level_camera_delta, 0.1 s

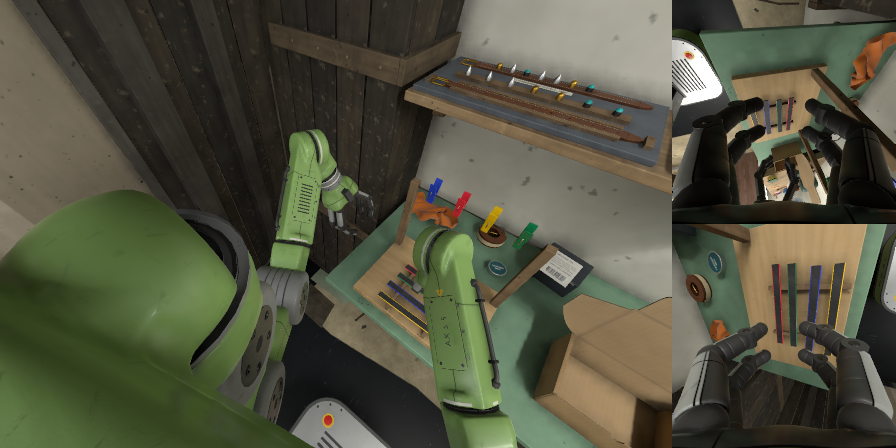R 237 589 318, 27 91 30, -63 41 -66, 34, tips 18 -25 146, 18 25 147, -18 25 147, -18 -25 147. L 55 559 488, 46 88 -4, 65 -31 70, 45, tips 18 31 147, 18 -31 147, -18 -31 147, -18 31 147. Base. Camera 782, -1 76 65, 100 1 0

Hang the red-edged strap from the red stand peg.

R497502504500500500501t500500500i500500500m500500500r500500500 L497502505500500500501t500500500i500500499m500500499r500500499
